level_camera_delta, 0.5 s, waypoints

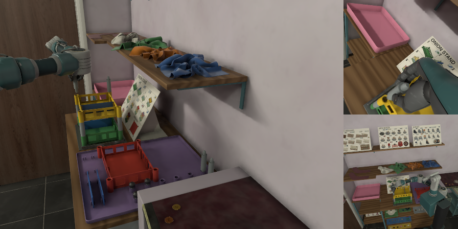R -533 385 1437, -11 99 8, 62 1 79, 16, tips 15 30 124, 21 60 126, 4 61 125, -13 54 121, -28 57 109. Base. Camera 679, 0 38 92, 100 -1 0

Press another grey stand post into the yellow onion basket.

R498516498500500500485t501511498i499493498m500495498r500500500l500501500 B500500500
